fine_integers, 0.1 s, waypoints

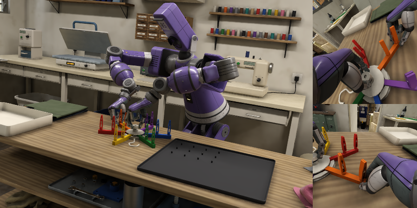R 511 2 16, 4 45 -89, 100 -10 0, 2, tips 15 34 124, 16 58 125, 6 44 67, -10 36 61. L 529 165 51, 0 0 -100, -85 53 0, 20, tips 15 -29 124, 24 -64 125, 6 -63 125, -10 -42 56. Base. Camera 1404 1348 489, -63 -75 -22, -78 62 9
51060,155,1557,-20594,-18689,-4938,162,1491,3435,12406,1575,5804,12548,630,4389,6694,-1013,3583,6119,52943,16534,5128,-15167,27501,73,1955,1453,-2850,12369,2429,-6352,12543,553,-6259,12487,-999,-4237,5592,0,0,0

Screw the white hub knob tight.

51092,174,1567,-20597,-18699,-4896,0,1600,4868,11912,1781,4385,12033,620,4376,6719,-1015,3581,6129,52870,16591,4750,-9784,29855,15,465,1846,-6074,11021,2075,-4544,11866,511,-4761,11762,-997,-4240,5584,35,-11,1
